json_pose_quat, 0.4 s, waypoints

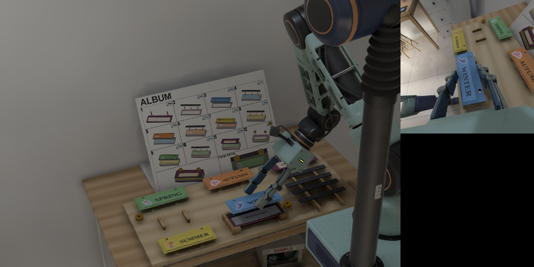R 394 150 103, -1 71 -71, 100 1 -1, 56. Base. Camera -927 765 1214, 80 -28 -53, -36 -93 -5
{"arm": {"position": [0.394, 0.150, 0.103], "rotation": [0.274, -0.650, -0.656, -0.268], "gripper": 0.056}, "base": [0.000, 0.000, 0.000]}

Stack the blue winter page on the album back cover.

{"arm": {"position": [0.394, 0.147, 0.101], "rotation": [0.273, -0.651, -0.656, -0.267], "gripper": 0.047}}
